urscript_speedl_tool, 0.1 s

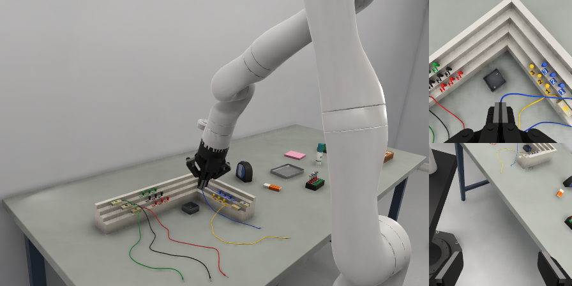R 621 308 800, -67 74 10, -15 -27 95, 85. L -5 389 876, -18 93 33, 98 13 18, 0. Camera 511, 2 30 95, 100 -7 0

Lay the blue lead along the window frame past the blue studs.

speedl(in_tool([0.000, 0.000, 0.000, 0.00, 0.00, 0.00]), a=5) # right
rq_move(0) # right
speedl(in_tool([0.099, 0.005, 0.021, -0.07, 0.19, 0.66]), a=5) # left
rq_move(255) # left
